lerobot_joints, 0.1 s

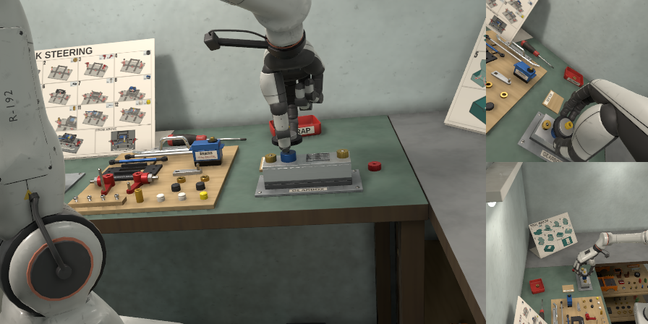R joints 33 -4 115 23 53 -79, 536 -178 104, 2 0 -100, 98 19 2, 46, tips 22 31 176, 34 97 178, 9 100 178, -14 61 80, -31 59 73. Torso joints 409. Base. Camera -377 -433 400, 88 33 -34, 31 -94 -11
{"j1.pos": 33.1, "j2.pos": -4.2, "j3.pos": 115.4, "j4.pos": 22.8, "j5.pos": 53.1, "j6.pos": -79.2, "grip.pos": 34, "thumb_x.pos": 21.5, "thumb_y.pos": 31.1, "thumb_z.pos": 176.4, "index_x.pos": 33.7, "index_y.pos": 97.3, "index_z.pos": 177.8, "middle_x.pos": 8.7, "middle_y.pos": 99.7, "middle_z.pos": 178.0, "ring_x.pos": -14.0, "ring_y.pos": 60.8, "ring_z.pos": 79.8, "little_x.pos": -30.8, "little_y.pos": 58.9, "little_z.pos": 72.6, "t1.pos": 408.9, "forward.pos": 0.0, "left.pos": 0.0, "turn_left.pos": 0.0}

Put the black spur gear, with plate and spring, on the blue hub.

{"j1.pos": 33.1, "j2.pos": -3.7, "j3.pos": 116.8, "j4.pos": 24.6, "j5.pos": 51.2, "j6.pos": -80.3, "grip.pos": 23, "thumb_x.pos": 22.6, "thumb_y.pos": 45.9, "thumb_z.pos": 173.6, "index_x.pos": 32.6, "index_y.pos": 89.8, "index_z.pos": 176.1, "middle_x.pos": 8.7, "middle_y.pos": 91.5, "middle_z.pos": 175.8, "ring_x.pos": -14.4, "ring_y.pos": 60.5, "ring_z.pos": 79.8, "little_x.pos": -30.3, "little_y.pos": 58.9, "little_z.pos": 72.6, "t1.pos": 408.9, "forward.pos": -0.1, "left.pos": -0.1, "turn_left.pos": 0.0}
